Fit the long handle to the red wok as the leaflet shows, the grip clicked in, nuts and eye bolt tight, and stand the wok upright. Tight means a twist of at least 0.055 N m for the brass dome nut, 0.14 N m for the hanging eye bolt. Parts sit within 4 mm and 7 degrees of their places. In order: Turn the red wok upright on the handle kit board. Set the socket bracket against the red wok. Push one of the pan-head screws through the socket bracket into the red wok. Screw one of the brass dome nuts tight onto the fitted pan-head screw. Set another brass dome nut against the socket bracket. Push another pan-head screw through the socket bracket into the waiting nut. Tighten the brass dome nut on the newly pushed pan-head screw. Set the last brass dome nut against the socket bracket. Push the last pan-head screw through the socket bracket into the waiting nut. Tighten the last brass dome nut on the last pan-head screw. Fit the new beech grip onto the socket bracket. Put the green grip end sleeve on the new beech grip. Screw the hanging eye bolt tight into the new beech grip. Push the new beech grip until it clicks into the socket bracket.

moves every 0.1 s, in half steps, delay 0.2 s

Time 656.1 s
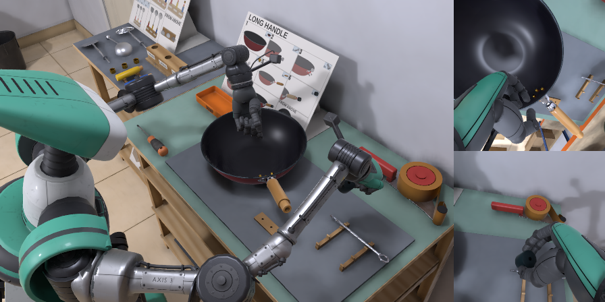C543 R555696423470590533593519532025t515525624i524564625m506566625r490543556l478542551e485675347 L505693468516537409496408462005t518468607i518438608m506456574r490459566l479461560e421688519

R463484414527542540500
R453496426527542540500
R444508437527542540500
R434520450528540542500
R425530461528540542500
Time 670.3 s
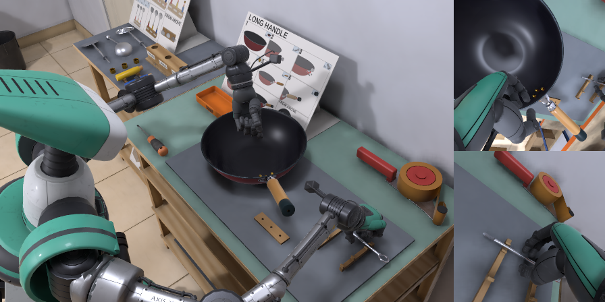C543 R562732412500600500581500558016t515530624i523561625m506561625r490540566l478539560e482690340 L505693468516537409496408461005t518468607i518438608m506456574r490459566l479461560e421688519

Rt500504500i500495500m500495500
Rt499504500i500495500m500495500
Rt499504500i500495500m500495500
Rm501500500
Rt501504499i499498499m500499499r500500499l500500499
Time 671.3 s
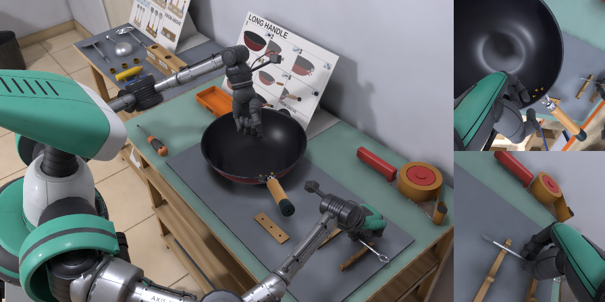C543 R562732412500600500581500558002t515537624i524553625m506554625r490540564l479539557e482690340 L505693468516538409496408461005t518468607i518438608m506456574r490459566l479461560e421688519

Rr500500497l500500498
hold
Rm500496498r500501497l500501498
hold
hold
Rr500501498l500501498
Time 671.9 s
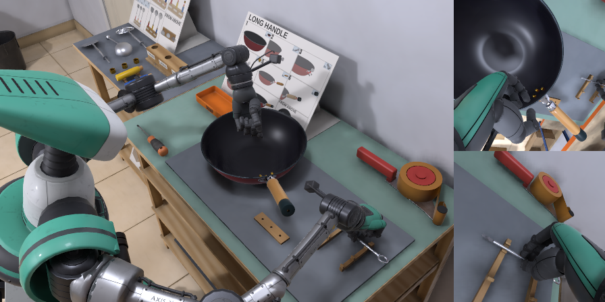C543 R562732412500600500581500558001t515537624i524552625m506553626r490541559l479540553e482690340 L505693468516537409496408461005t518468607i518438608m506456574r490459566l479461560e421688519

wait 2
R500490500r499501499
R500482500
R499472501
R499466501
R500456500
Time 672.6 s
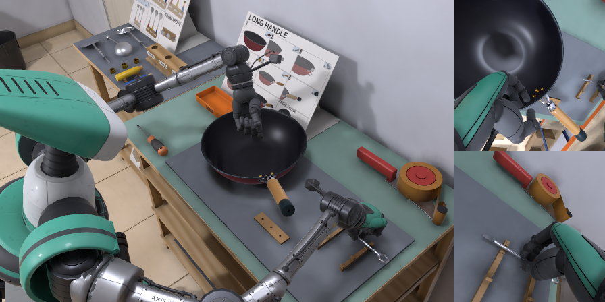C543 R562730412500600500581500558001t515537624i524552625m506553626r490542556l478541551e482689340 L505693468516537409496408461005t518468607i518438608m506456574r490459566l479461560e421688519

R499454499
R497468500
hold
hold
hold
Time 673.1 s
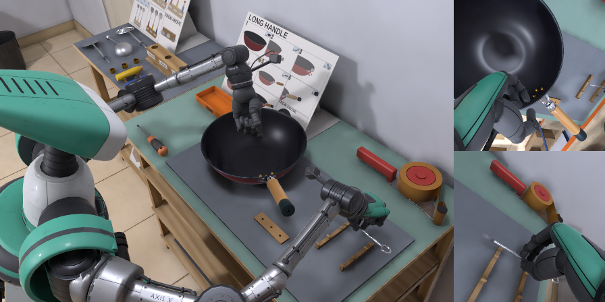C543 R562721412500600500581500558001t515537624i524552625m506553626r490542556l478541551e482686340 L505693468516537409496408461005t518468607i518438608m506456574r490459566l479461560e421688519

hold
R500498500
hold
hold
hold
hold
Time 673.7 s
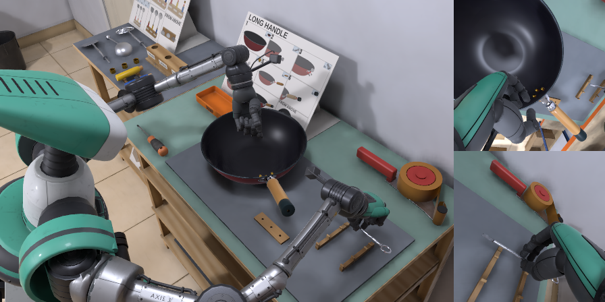C543 R562721412500600500581500558001t515537624i524552625m506553626r490542556l478541551e482686340 L505693468516538409496408461005t518468607i518438608m506456574r490459566l479461560e421688519

hold
hold
hold
R477478475494508497500
R455454452489514494500
R444442440487518493500
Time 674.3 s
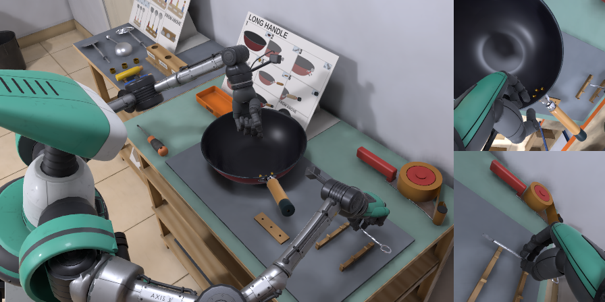C543 R562721412500600500581500558001t515537624i524552625m506553626r490542556l478541551e482686340 L505693468516538409496408461005t518468607i518438608m506456574r490459566l479461560e421688519

R444444440487518495500e475472444
R444446440487518495500
R444446440486518497500
R444448440486518497500
R445446442485518495500
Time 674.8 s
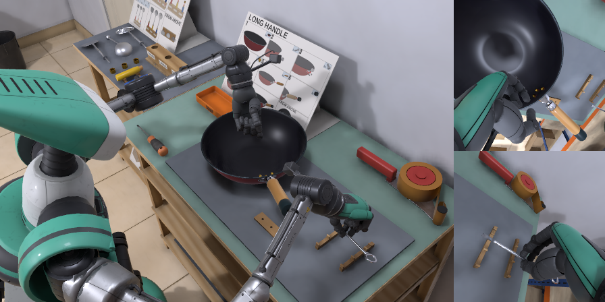C543 R549707398505599490589500545001t515537624i524552625m506553626r489542556l478541551e476680325 L505693468516537409496408461005t518468607i518438608m506456574r490459566l479461560e421688519

R445446442485520495500
R445446442487520495500
R446450449487518495500
R453456459489514497500
R464474485490510498500t502510497i499496499m500495497r500501500
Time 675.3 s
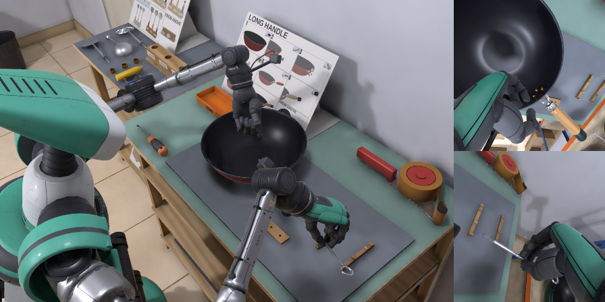C543 R535693382507597477596500529001t515537624i524552625m506553626r489542556l478541551e470676316 L505693468516537409496408462005t518468607i518438608m506456574r490459566l479461560e421688519

R476492509494506500500
R485504528e515492519
R489508535499502501500
R492506524
hold
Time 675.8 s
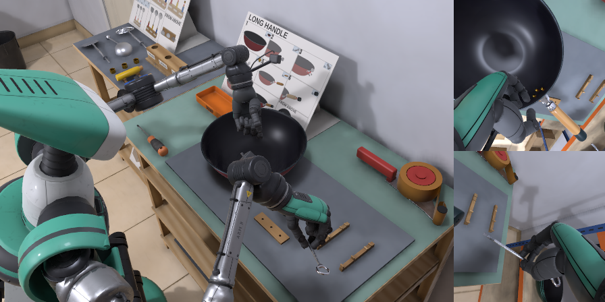C543 R526688380507595470598499521001t516537624i524553626m506552625r490543556l478541551e469673315 L505693468516538409496408461005t518468607i518438608m506456574r490459566l479461560e421688519

hold
hold
R500500500
hold
R500500500
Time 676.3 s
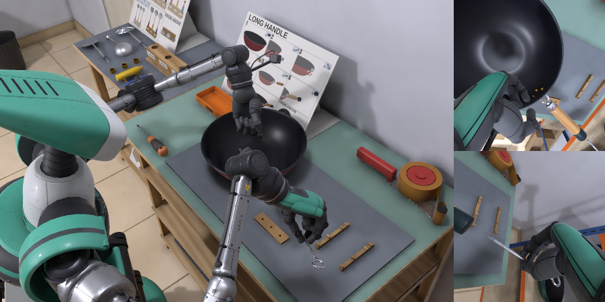C543 R525689383507595470598500521001t516537624i524553626m506552625r490543556l478541551e471673317 L505693468516538409496408461005t518468607i518438608m506456574r490459566l479461560e421688519

R500500500i498495498m500496498
hold
hold
R495500510497498500500
R492500518
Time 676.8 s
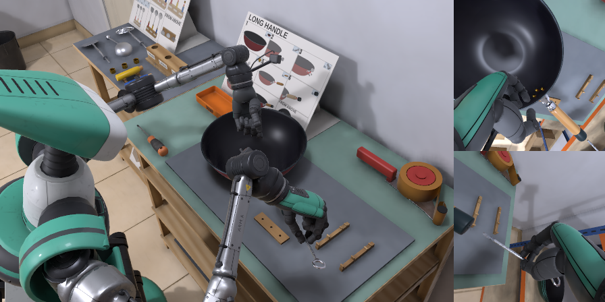C543 R525689383507595470598500521001t516537624i523552626m507552625r490543556l478541551e471673317 L505693468516538409496408461005t518468607i518438608m506456574r490459566l479461560e421688519

R492500524497498500500
R492500521497496500500
R494500514497498500500
hold
hold
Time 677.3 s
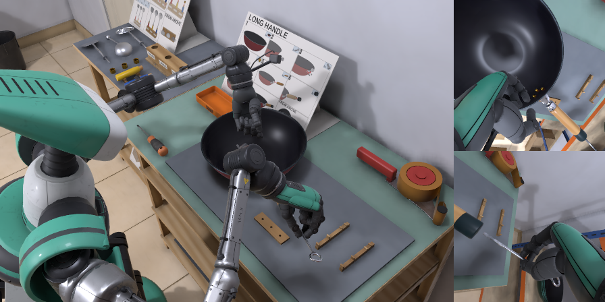C543 R524690387507594468597500523001t516537624i523553626m507552625r490543556l478541551e473673320 L505693468516537409496408461005t518468607i518438608m506456574r490459566l479461560e421688519

hold
hold
hold
R499500501
R498502504
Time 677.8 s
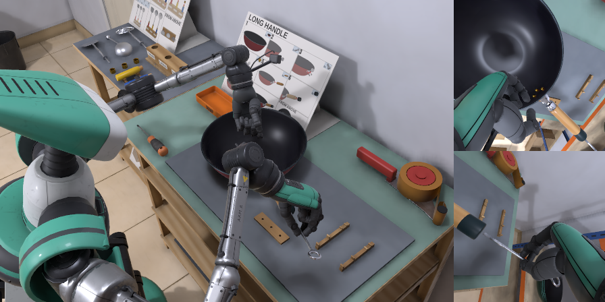C543 R524690388507594467597500523001t516537624i523552626m507552625r490543556l478541551e474673321 L505693468516538409496408461005t518468607i518438608m506456574r490459566l479461560e421688519

R497502508
R497502508t500510497m499497499
R497502508
R497502508
R498502507
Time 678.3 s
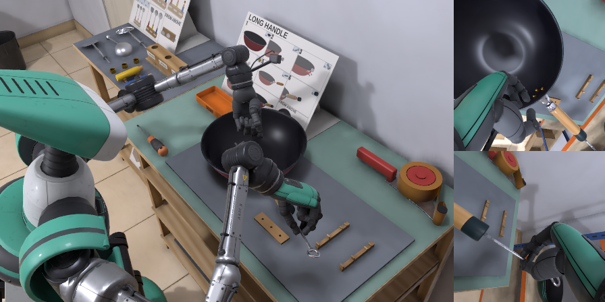C543 R523690389507594467597500523001t516537624i523553626m506553625r490543556l478541551e474673322 L505693468516538409496408461005t518468607i518438608m506456574r490459566l479461560e421688519

R498500504
hold
hold
hold
hold
hold
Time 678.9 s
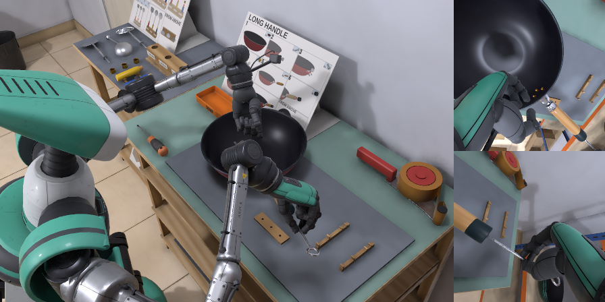C543 R523691391507594467597500523001t515537624i523553626m506553626r490543556l478541551e475673323 L505693468516538409496408461005t518468607i518438608m506456574r490459566l479461560e421688519

hold
R499498499
hold
hold
hold
hold
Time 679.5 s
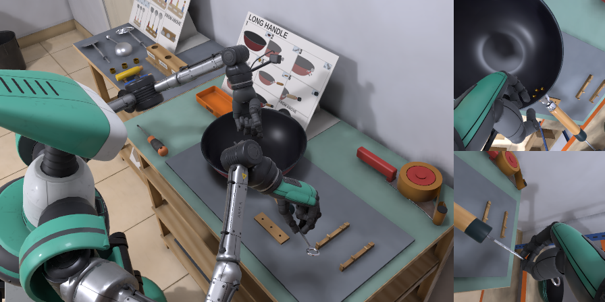C543 R523691391507594467597500523001t515537624i523553626m506553626r490543556l478541551e475673323 L505693468516538409496408461005t518468607i518438608m506456574r490459566l479461560e421688519

R500500503
R497502511
R495506521
R492508527
R492508527
R494506525
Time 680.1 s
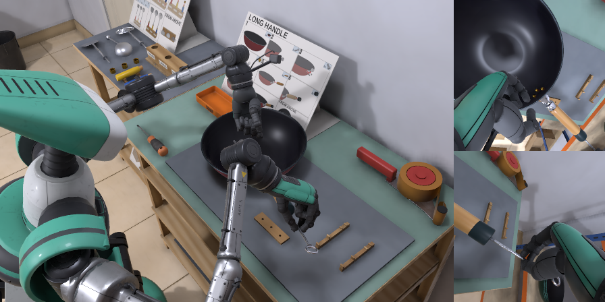C543 R523691393507594467597500523001t515537624i523553626m506553626r490543556l478541551e476673325 L505693468516538409496408461005t518468607i518438608m506456574r490459566l479461560e421688519

R494506525
R494508528
R494508528
R494508525e507494516
R494508522
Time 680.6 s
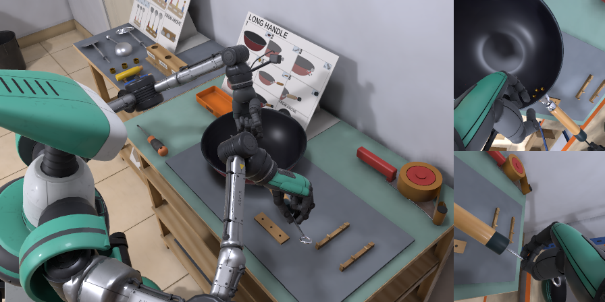C543 R521694400507594467597500523001t515537624i523553626m506553625r490543556l478541551e479674330 L505693468516538409496408461005t518468607i518438608m506456574r490459566l479461560e421688519

R495502515
hold
R499500501m500497499
hold
Rt500504499m500498499
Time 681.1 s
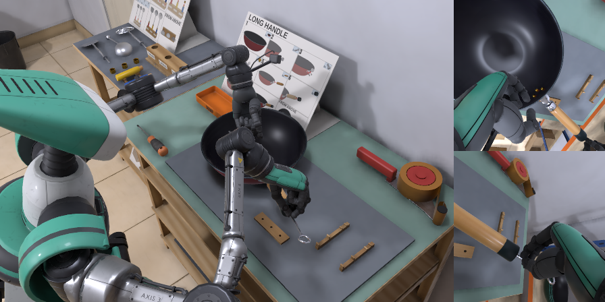C543 R520695405507594467597500523000t515542623i523551625m506551625r490543556l478541551e480673334 L505693468516537409496408461005t518468607i518438608m506456574r490459566l479461560e421688519

Rt500503499i500497499m500499499r500500501l500500501
Rl501500501
Rr500499501l501500501
hold
Rt500499500i500502500m500503500r500500502l500500501
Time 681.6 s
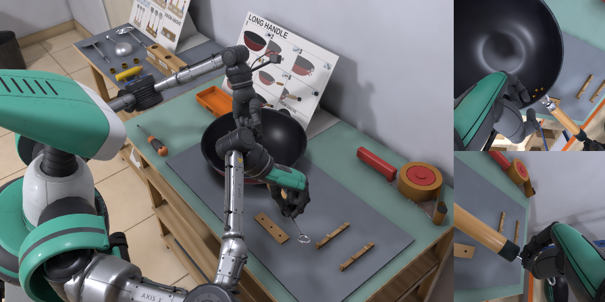C543 R520695405507594467597500523000t515541623i523550625m506550624r490543557l478541552e480673334 L505693468516537409496408461005t518468607i518438608m506456574r490459566l479461560e421688519

Rt500491501i501510501m500511501r500497503l501499504
Rt500486501i502516501m500516501r500499505l501498506
Rt500487501i500514500
Rr500500502l500499504
Rr500500502l500500502
